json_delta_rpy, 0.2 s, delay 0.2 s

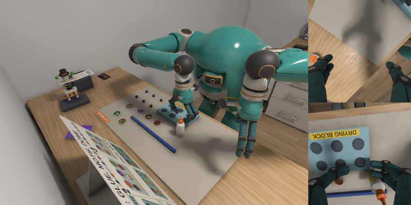R 429 64 53, -1 0 -100, 4 100 0, 41, tips 0 -30 130, 12 29 131, -12 29 131. L 432 308 129, -1 1 -100, -83 -56 0, 126, tips 0 72 145, 12 -71 146, -12 -71 147. Base. Camera 880 442 557, -51 -63 -59, -75 66 -5

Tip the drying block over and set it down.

{"right": {"position": {"x": -0.3, "y": -37.9, "z": 24.6}, "rotation": {"roll": 0.0, "pitch": -0.1, "yaw": -1.2}, "grip": 0.34}, "left": {"position": {"x": 15.9, "y": -49.8, "z": -9.0}, "rotation": {"roll": 2.6, "pitch": 0.6, "yaw": -5.3}}}
